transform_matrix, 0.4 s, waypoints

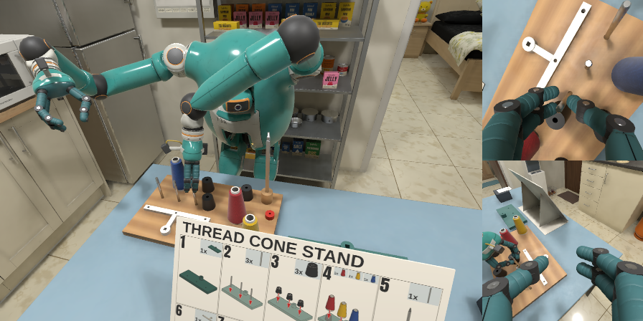R 556 -264 1127, 48 69 -53, 82 -57 0, 34, tips 0 -26 146, 12 25 147, -12 25 147. L 473 -22 896, 30 -6 -95, -84 -48 -24, 9, tips 0 14 145, 12 -12 147, -12 -12 147. Base. Camera 962 313 1409, -75 -27 -60, -30 95 -4
right matrix: 0.302 0.823 0.481 0.556 0.441 -0.568 0.695 -0.264 0.845 0.002 -0.535 1.127; gripper: 0.034; thumb: 0.000 -0.026 0.146; index: 0.012 0.025 0.147; middle: -0.012 0.025 0.147
left matrix: 0.445 -0.844 0.300 0.473 -0.875 -0.481 -0.057 -0.022 0.192 -0.237 -0.952 0.896; gripper: 0.009; thumb: 0.000 0.014 0.145; index: 0.012 -0.012 0.147; middle: -0.012 -0.012 0.147
base: 0.000 0.000 0.000

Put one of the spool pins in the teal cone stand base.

left matrix: 0.445 -0.844 0.300 0.473 -0.875 -0.481 -0.057 -0.022 0.192 -0.237 -0.952 0.897; gripper: 0.000; thumb: 0.000 0.007 0.146; index: 0.012 -0.006 0.147; middle: -0.012 -0.006 0.147
